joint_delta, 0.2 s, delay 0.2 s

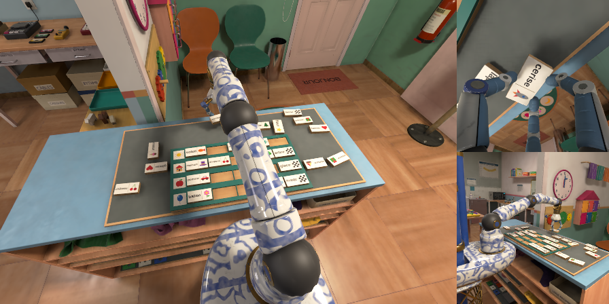R joints -10 64 -17 35 16 82 -14, 700 58 59, 0 1 -100, 97 23 0, 48, tips 0 -36 147, 25 17 145, -25 17 146. Torso joints 495. Base. Camera 15 138 663, 61 -11 -79, -18 -98 0

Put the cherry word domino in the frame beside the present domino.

R431293450889506340485481t500514496i494491497m507492497 B500500500
